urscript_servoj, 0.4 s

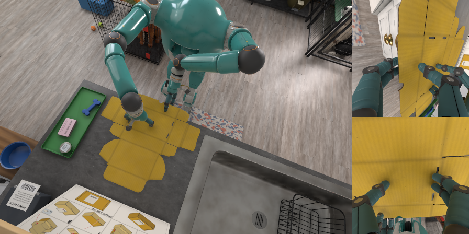R joints 121 33 -81 53 -76 95 -45, 606 -43 18, -9 0 -100, 2 -100 0, 89, tips 0 -53 145, 12 53 146, -12 53 146. L joints 144 47 -110 129 -115 70 120, 479 44 10, 62 1 -79, 79 0 62, 32, tips 0 25 145, 12 -24 146, -12 -24 147. Torso joints 393. Base. Camera 862 175 829, -39 -8 -92, -37 92 8
servoj([2.1188, 0.5698, -1.4118, 0.9244, -1.3349, 1.6619, -0.7787]) # right
rq_move(74) # right
set_thumb([0.000, -0.053, 0.145]) # right
set_index([0.012, 0.053, 0.146]) # right
set_middle([-0.012, 0.053, 0.146]) # right
servoj([2.5105, 0.8154, -1.9160, 2.2581, -2.0089, 1.2281, 2.0995]) # left
rq_move(190) # left
set_thumb([0.000, 0.025, 0.145]) # left
set_index([0.012, -0.024, 0.146]) # left
set_middle([-0.012, -0.024, 0.147]) # left
set_torso([0.393])
set_base([0.000, 0.000, 0.0000])

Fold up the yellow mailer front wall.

servoj([2.1005, 0.5392, -1.4338, 0.8915, -1.3490, 1.6595, -0.7882]) # right
rq_move(72) # right
set_thumb([0.000, -0.055, 0.147]) # right
set_index([0.012, 0.053, 0.147]) # right
servoj([2.5535, 0.8775, -1.8704, 2.1438, -1.8339, 1.1895, 1.8765]) # left
rq_move(210) # left
set_middle([-0.012, -0.025, 0.147]) # left
set_torso([0.391])
set_base([0.000, 0.000, 0.0001])
